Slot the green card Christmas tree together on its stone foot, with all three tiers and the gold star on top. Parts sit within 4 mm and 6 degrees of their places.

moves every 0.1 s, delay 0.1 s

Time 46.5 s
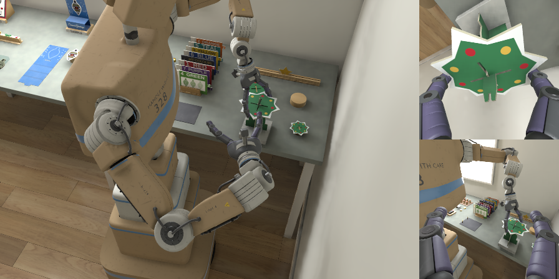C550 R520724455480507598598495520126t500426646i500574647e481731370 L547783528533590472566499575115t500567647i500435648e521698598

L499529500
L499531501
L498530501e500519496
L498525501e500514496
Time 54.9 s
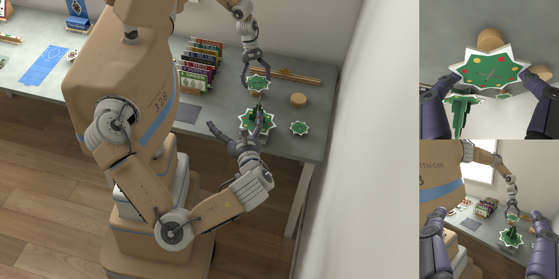C550 R520724455480507598598495521126t500426646i500574647e481731371 L550800579521587456591499541086t500553646i500451646e492705623

L498453469500509500500
L497452468500509500500
L497455467500509501500e513484493
L497456463500509501500
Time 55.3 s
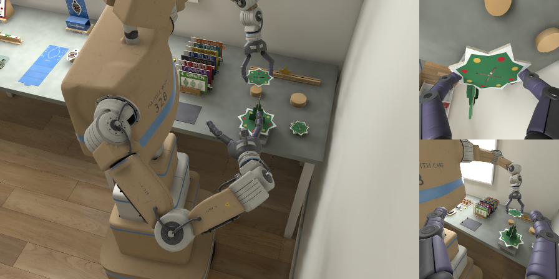C550 R520724455480507598598495521126t500426646i500574647e481731371 L549781566515588455596499529086t500553646i500451646e492700623

L497462458500509501500
L496471453500509501500
L495480451500509500500
L495489451500508500500
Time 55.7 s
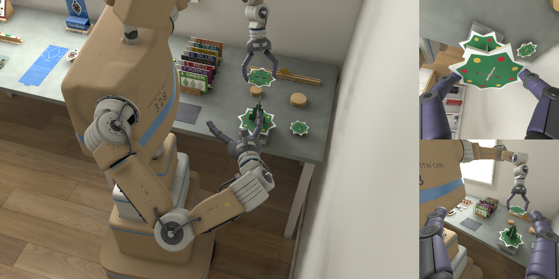C550 R520724455480507598598495521126t500426646i500574647e481731371 L548767548509588454599499517086t500553646i500451646e501694618

L496498456500507500500
L497504462500505500500e525495476
L497508474500503500500e518499481
L498510486
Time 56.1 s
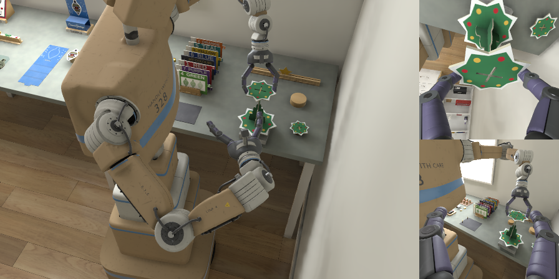C550 R520724454480507598598495521126t500426646i500574647e481731371 L547767531504589454600499508086t500553646i500451646e512691608

L498509494
L499504499499500500500
L499500500
hold
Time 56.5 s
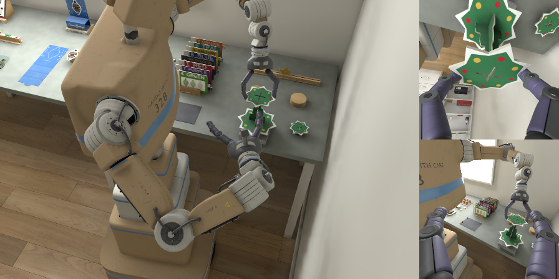C550 R520724455480507598598495520126t500426646i500574647e481731370 L547770528504588454600500507086t500553646i500451646e515693605

hold
L499499501
L500501501
L500502501
L499503500
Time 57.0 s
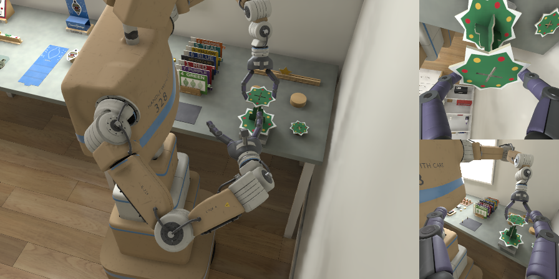C550 R520724455480507598598495520126t500426646i500574647e481731370 L547771528504588453600500507086t500553646i500451646e515693605

hold
hold
hold
L499504500
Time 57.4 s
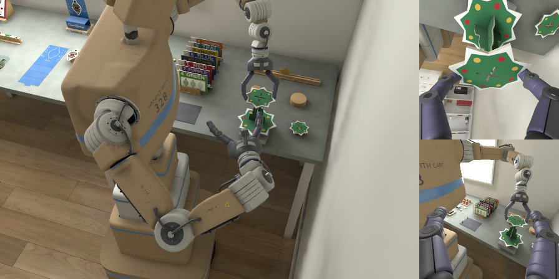C550 R520724455480507598598495520126t500426646i500574647e481731371 L547772528504588453600500507086t500553646i500451646e515694605

L499511500
L499513500
L499512500
L499510500
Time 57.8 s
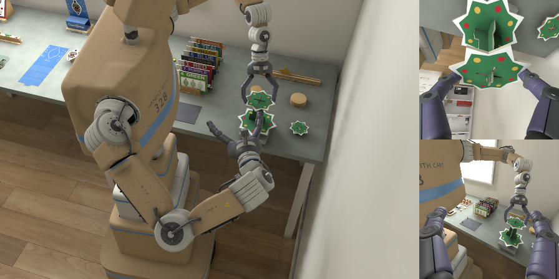C550 R520724455480507598598495520126t500426646i500574647e481731371 L547777528504588453600500507086t500553646i500451646e516696605

L498507500
L498505500
L499504500
hold
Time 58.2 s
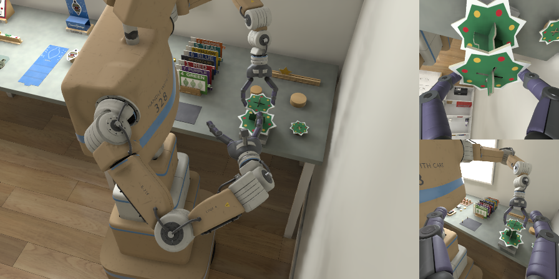C550 R520724455480507598598495520126t500426646i500574647e481731371 L547780528504588453600500507086t500553646i500451646e516698605

hold
hold
L499505500501500500500
L499513500502500499500
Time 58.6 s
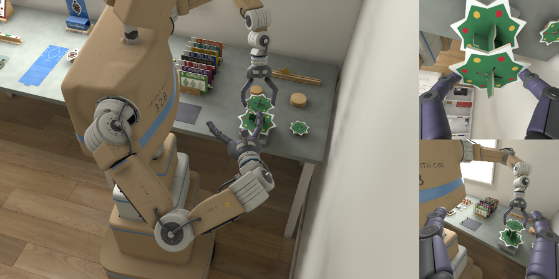C550 R520724455480507598598495520126t500426646i500574647e481731371 L547781528504588453600500507086t500553646i500451646e516698604

L499520499
L499523500
L499521500
L499515500
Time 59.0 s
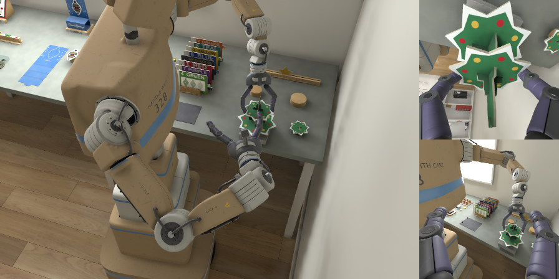C550 R520724454480507598598495520126t500426646i500574647e481731371 L547789528504589455600499507086t500553646i500451646e518702602

L499510500
L498506500
L499502500
L499501500
